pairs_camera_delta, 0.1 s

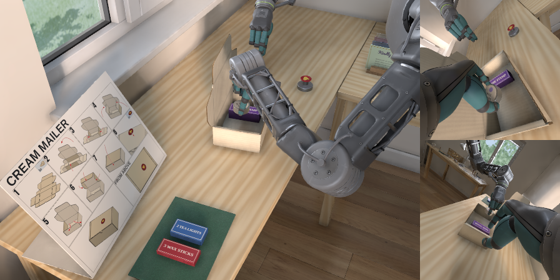R 167 -282 1409, -5 93 37, -29 34 -89, 16, tips 16 25 125, 16 68 125, 6 44 74, -10 41 66. L 96 -104 1284, -15 72 67, -17 65 -74, 29, tips 15 -15 124, 14 -74 125, 6 -45 63, -10 -43 56. Base. Camera 873, -2 -75 -66

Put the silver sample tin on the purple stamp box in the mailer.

R: position x=+0 y=+0 z=+0 rotation rx=-0.1 ry=+0.0 rz=+0.0 grip=+1 thumb thumb_x=+0 thumb_y=+0 thumb_z=+0 index index_x=-1 index_y=+0 index_z=+1 middle middle_x=+0 middle_y=+0 middle_z=+0 ring ring_x=+0 ring_y=+0 ring_z=+0 | L: position x=+13 y=-28 z=+37 rotation rx=+0.1 ry=+3.4 rz=+3.0 grip=-15 thumb thumb_x=+0 thumb_y=-12 thumb_z=-2 index index_x=+1 index_y=+13 index_z=-2 middle middle_x=+0 middle_y=+1 middle_z=+1 ring ring_x=+0 ring_y=+0 ring_z=+0 | base forward=+0 left=+0 turn_left=+0.0
